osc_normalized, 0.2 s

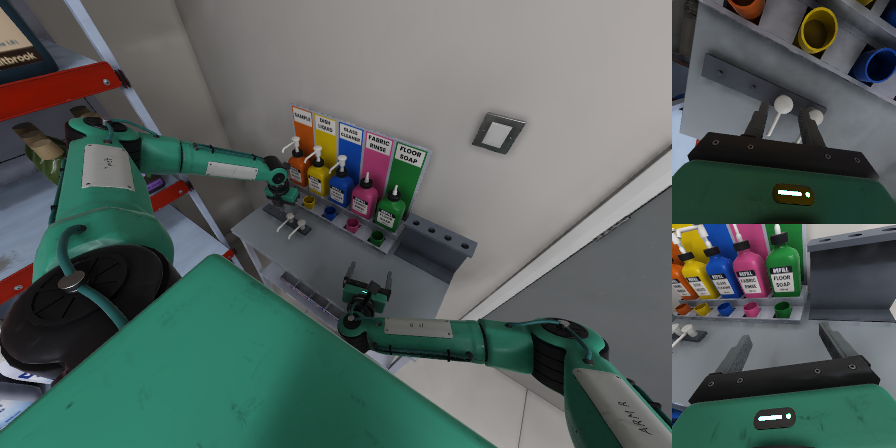R 463 145 107, 92 25 -29, 26 -96 0, 100. L 541 539 79, 15 3 -99, 21 -98 0, 44. Base. Camera 120 46 732, 54 35 -76, 55 -84 0

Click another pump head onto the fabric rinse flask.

[0.000, 0.000, 0.000, 0.000, 0.000, 0.000, -0.82, 0.023, 0.002, -0.115, 0.000, 0.000, 0.000, 0.20, 0.000, 0.000, 0.000]
